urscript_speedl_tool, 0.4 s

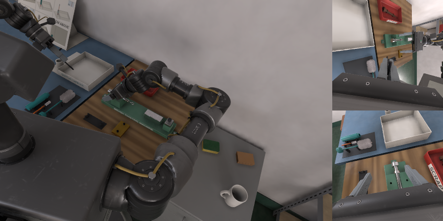R -141 692 652, -61 73 33, 47 -1 88, 92. L -353 590 721, 69 71 -17, 47 -61 -63, 5. Base. Camera 790, 12 76 63, 99 -16 0

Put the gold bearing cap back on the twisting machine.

speedl(in_tool([-0.182, -0.149, -0.102, 0.00, 0.17, 0.02]), a=5) # right
rq_move(41) # right
speedl(in_tool([0.000, 0.000, 0.000, 0.00, 0.00, 0.00]), a=5) # left
rq_move(255) # left
set_base([0.000, 0.000, 0.000])
